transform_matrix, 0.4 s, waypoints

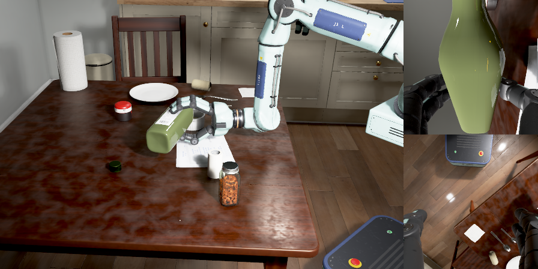R 530 49 328, 0 0 -100, 0 100 0, 152, tips 0 -92 177, 15 90 178, -15 90 178. L 623 623 96, 63 78 -2, 2 -4 -100, 70, tips 0 52 176, 15 -41 178, -15 -41 178. Camera -347 1399 696, 66 -60 -46, -67 -74 1
right matrix: -1.000 0.001 0.000 0.530 0.001 1.000 0.000 0.049 0.000 0.000 -1.000 0.328; gripper: 0.152; thumb: 0.000 -0.092 0.177; index: 0.015 0.090 0.178; middle: -0.015 0.090 0.178
left matrix: 0.780 0.018 0.625 0.623 -0.624 -0.037 0.780 0.623 0.037 -0.999 -0.017 0.096; gripper: 0.070; thumb: 0.000 0.052 0.176; index: 0.015 -0.041 0.178; middle: -0.015 -0.041 0.178

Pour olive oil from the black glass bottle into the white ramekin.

right matrix: -1.000 0.001 0.000 0.530 0.001 1.000 0.000 0.048 0.000 0.000 -1.000 0.329
left matrix: 0.781 0.002 0.625 0.623 -0.625 -0.005 0.781 0.621 0.004 -1.000 -0.003 0.102; gripper: 0.056; thumb: 0.000 0.020 0.170; index: 0.015 -0.019 0.173; middle: -0.015 -0.019 0.173
